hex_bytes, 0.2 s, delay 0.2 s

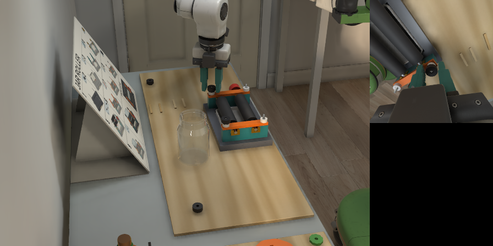R 56 701 1293, 0 100 0, -97 0 24, 29. Base. Camera 796, -1 54 84, 100 3 0

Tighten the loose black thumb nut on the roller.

7FF8007F88038002F3B21800800800
